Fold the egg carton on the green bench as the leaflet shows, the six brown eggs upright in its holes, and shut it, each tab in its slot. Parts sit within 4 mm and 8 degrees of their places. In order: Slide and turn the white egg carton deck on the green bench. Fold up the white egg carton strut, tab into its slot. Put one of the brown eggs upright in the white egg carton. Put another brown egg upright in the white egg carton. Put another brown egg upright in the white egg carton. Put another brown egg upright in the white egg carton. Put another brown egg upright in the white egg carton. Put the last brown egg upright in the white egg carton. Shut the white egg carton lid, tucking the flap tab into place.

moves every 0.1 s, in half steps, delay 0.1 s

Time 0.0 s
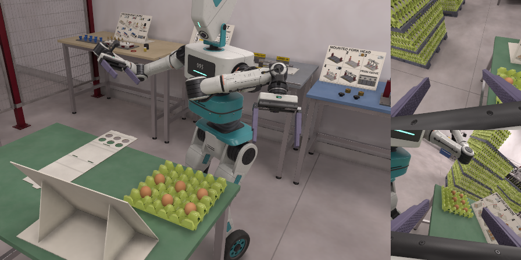C526 R425621619562532428441458431128e423642715 L570630490491570429400496509128e505604548

hold
R500504500 L500504500
R500514500e500514500 L500514500e500514500
R500528500e498530499 L500528500e500530500
R498540499e500542500 L500542500e500542500
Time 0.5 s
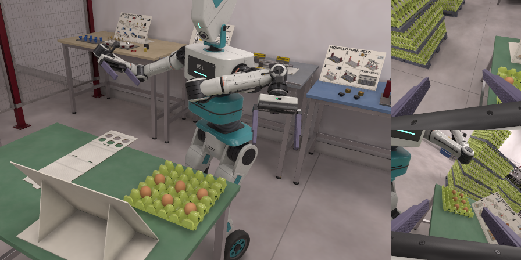C526 R425624619562532428441458431128e424643715 L571633490491570429400496509128e505605548

R498550499e502546501 L500550500e499546502
R500552500e503548502 L500552500e499548502
R500548500e502546501 L500548500e499548502
R500546500e502544501 L500546500e500546500
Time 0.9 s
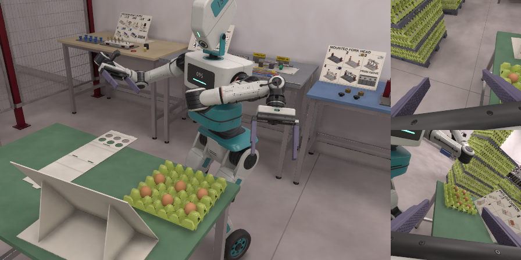C526 R425634619562532428441458431128e424653715 L570643490491570429400496509128e505615549

R500542500e500542500 L500542500e500542500
R500540500e500542500 L500540500e500540500
R500540500e500542500 L500540500e500540500
R500542500e500540500 L500540500e500542500
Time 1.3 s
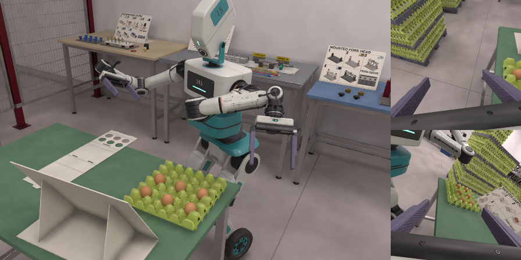C526 R425644618562532428441458431128e424663715 L570653490491570429400496509128e505625549

R500540500e500540500 L500538500e500540500
R500534500e498538499 L500534500e500536500
R500524500e495532497 L500524500e501530498
R500512500 L500512500
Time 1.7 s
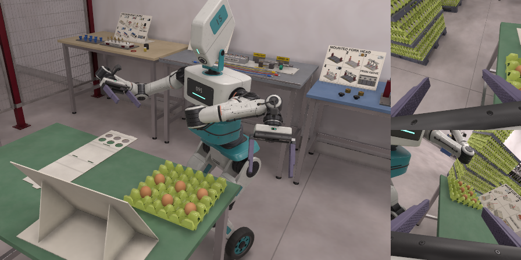C526 R425652618562532428441458431128e424671715 L570661490491570429400496509128e505634549

hold
hold
hold
hold
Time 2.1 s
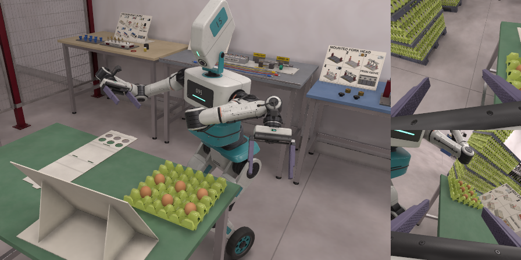C526 R425653618562532428441458431128e423673715 L570662490491570429400496509128e505636548

hold
B501500506
B503500518
B506500532
R501500498 L503502500 B508500544
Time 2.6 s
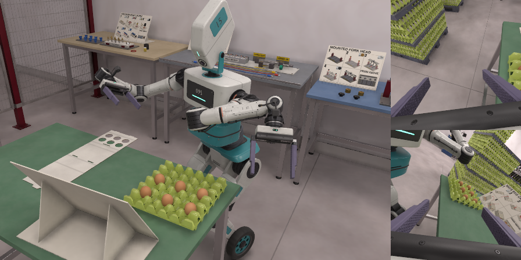C526 R425653616563532429442458430128e422673712 L574662491492570429400496507128e507636547

R501500498 B509501554
R501500498 L503500500 B511501563
B512501569
B513501573
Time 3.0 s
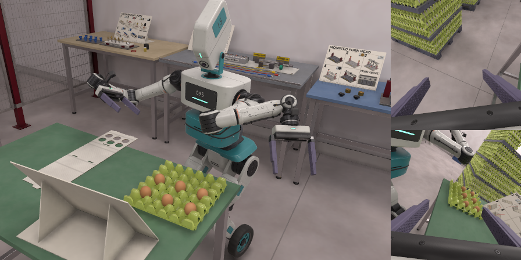C526 R430653595574532440454458421128e411673690 L597662496504570429401496491128e522635541

R501500498 B513501574
B512500572
R500500500500500500500 B511500568
B510501561
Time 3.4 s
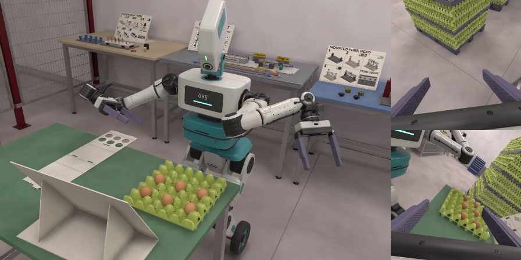C526 R442653568585532459473459413128e402673656 L627662509520570431405496469128e544635536

B509501552
B507500541
R498500503 B505500529
L497500500 B503500515
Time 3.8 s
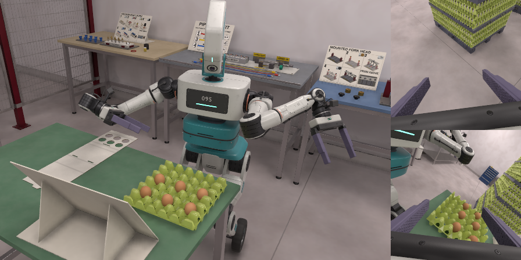C526 R454653551591532473488459410128e400673631 L646662523530570435411496454128e560635536

L497500498
R497500500
hold
hold
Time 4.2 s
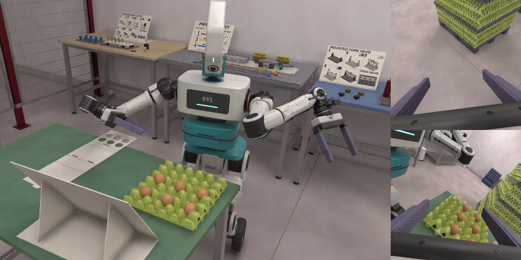C526 R456653549592532476490459410128e400673628 L648662525532570436413496451128e562636537

hold
R487512511520514507494
R474526523538526512487
R464532533547534514500
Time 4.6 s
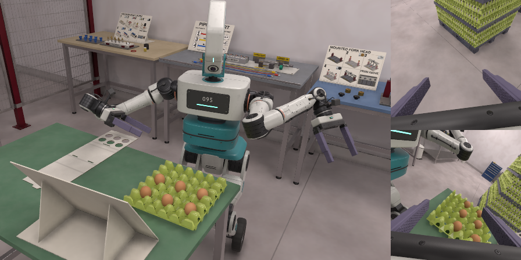C526 R454655551589537472485467407128e399672630 L648662525532570436413496451128e562636537

R460534535550536516481
R458534539548538515500
R455534542547538514495
R454532543542538513500
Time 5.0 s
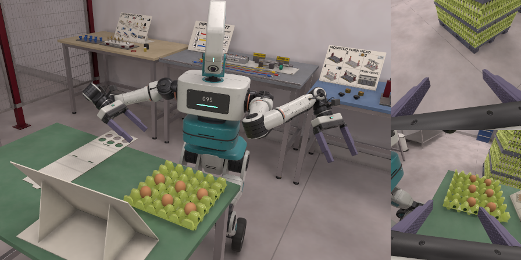C526 R445662559574558467460499408104e393662644 L648662525532570436413496451128e562636537

R455532542541538512494
R453530545538538512500
R451532548538540512497
R449532554539544514500
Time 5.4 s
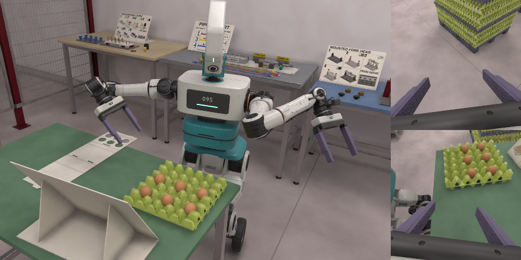C526 R434669568558574467434519427095e391650658 L648662525532570436413496451128e562636537

R445534559539546514500
R444534561537546514500
R446532562534546514500
R451530561529544514500
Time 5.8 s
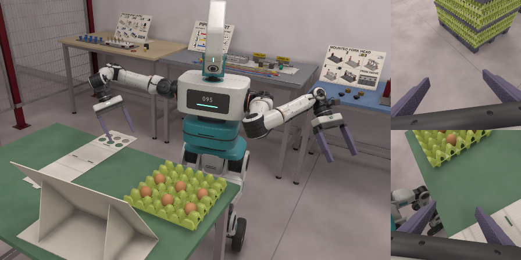C526 R422676581539588473411528463095e395630672 L648662525532570436413496451128e562636537

R455526559528542513500e530444534
R453528562528544515500
R449530567529548518500
R452530574529552518500
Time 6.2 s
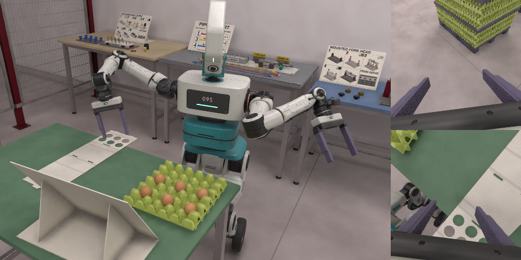C526 R412683595521596483402521501095e402615680 L648662525532570436413496451128e562636537

R454530575528554520500
R458528568523550519500
R467522560518542516500
R483512534510524510500
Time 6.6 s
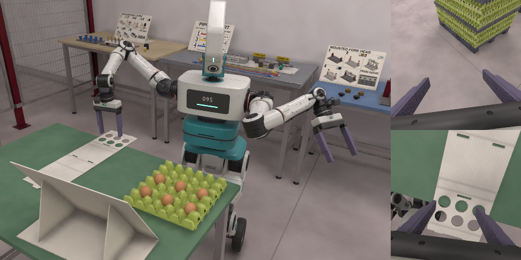C526 R402689610503600497409504541095e410603684 L648662525532570436413496451128e562636537

R495504511
R499500502502500501500
hold
R501504498
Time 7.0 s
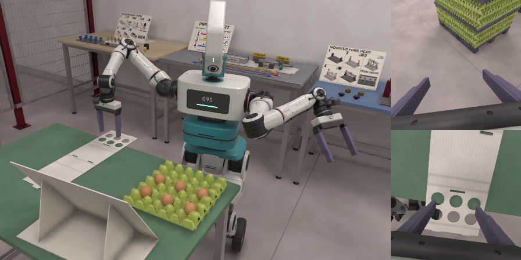C526 R401690613500600500412500547095e413600684 L648662525532570436413496451128e562636537

R500524497
R500544497
R500548497
R500542497
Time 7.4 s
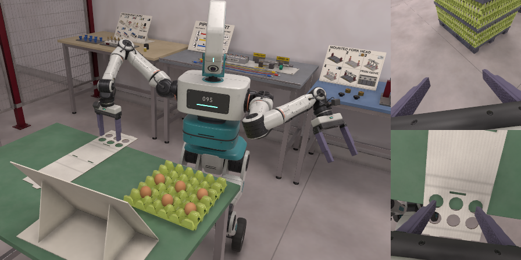C526 R401696613500600500412500547095e411601682 L648662525532570436413496451128e562636537

R498530499
R500520500
hold
hold
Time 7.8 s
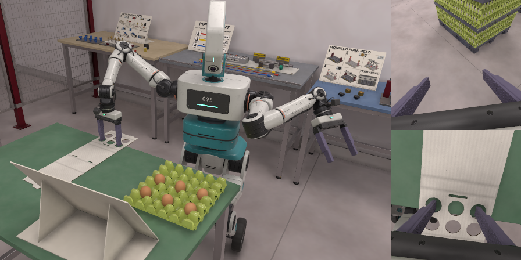C526 R400702612500600500412500547095e408603680 L648662525532570436413496451128e562636537

R500504500
R500504500500500500475
hold
hold
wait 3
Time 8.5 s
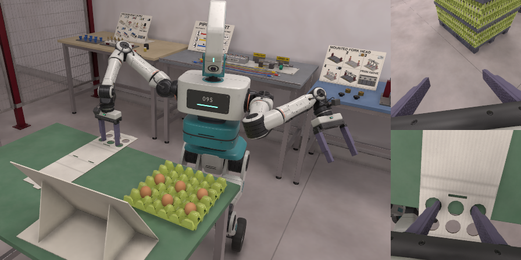C526 R400702612501600500412501547077e408603680 L648662525532570436413496451128e562636537

hold
hold
R493498500502494501500
R484492501502484501500
R472492505500472500500
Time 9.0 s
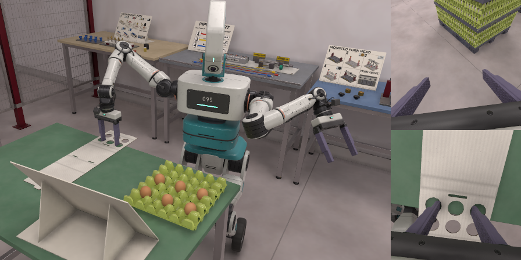C526 R399702612500600500410500544076e408603680 L648662525532570436413496451128e562636537

R465496504499466502500
R462500505499464502500
R464500506500462500500
R464500506502462501500
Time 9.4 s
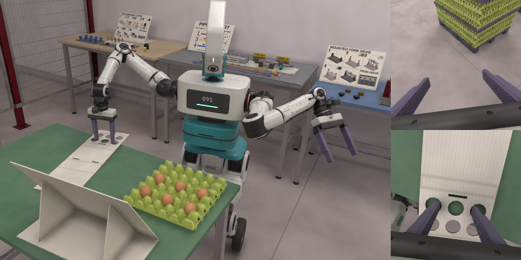C526 R392701614500600500402500519076e408605682 L648662525532570436413496451128e562636537

R465500504500464503500
R465500504499464502500
R467500506500462500500
R467500506502462501500
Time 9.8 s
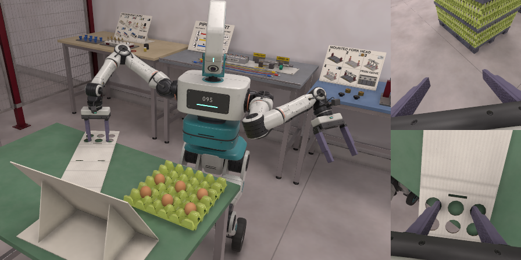C526 R384701615500600500400500490076e406608682 L648662525532570436413496451128e562636537

R468500504500462503500
R470500503499462502500
R470500503500462500500
R473500503502462501500
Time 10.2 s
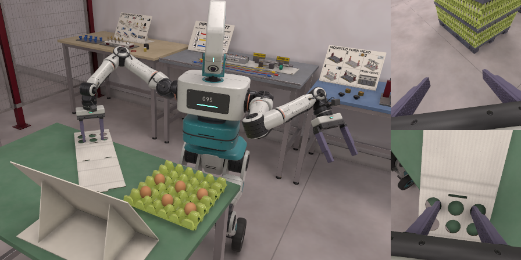C526 R377701616500600500408499461076e405611682 L648662525532570436413496451128e562636537

R474500501502464501500
R476500503500464500500
R476500503500462500500
R480500500499462502500
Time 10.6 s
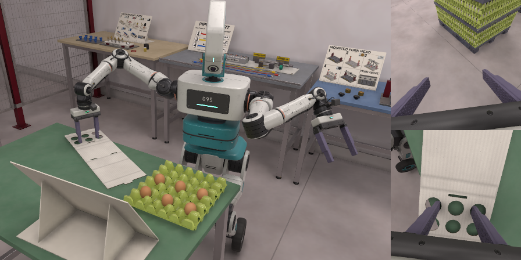C526 R372701616500600500423500437076e403614681 L648662525532570436413496451128e562636537

R483500500499462502500
R484500501500466500500
R484500501500470500500
R488502499500474500500
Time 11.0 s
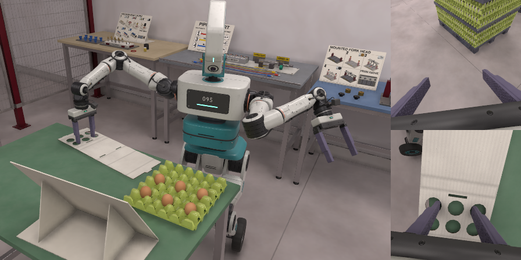C526 R368701616500600500443500418076e402616681 L648662525532570436413496451128e562636537

R493506500500480500500
hold
hold
hold
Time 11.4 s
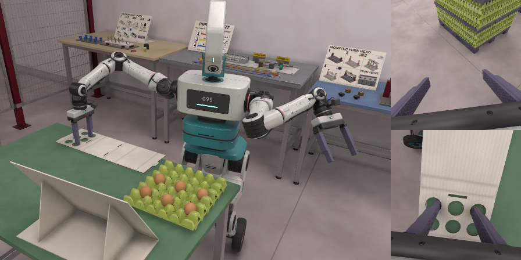C526 R367702616500600500453500412076e402617681 L648662525532570436413496451128e562636537

R500500500500498500519
hold
hold
hold
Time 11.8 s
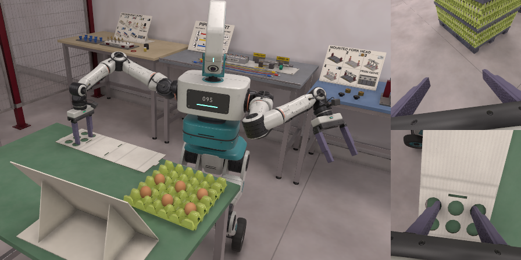C526 R367702616500600500454500411079e402617681 L648662525532570436413496451128e562636537

hold
hold
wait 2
R500490500
R500472500
